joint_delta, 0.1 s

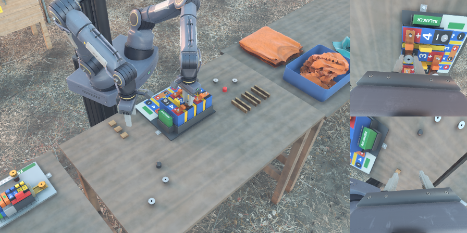R joints 11 7 -8 108 -21 59 -29, 370 -366 216, 1 0 -100, 34 -94 0, 57. L joints -21 63 30 69 -45 73 -51, 494 -106 153, 1 0 -100, -94 35 0, 26. Torso joints 584. Base. Camera 992 -1107 1213, -34 60 -72, 87 49 0

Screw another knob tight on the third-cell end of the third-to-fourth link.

L523514548496464521220474 B500500500
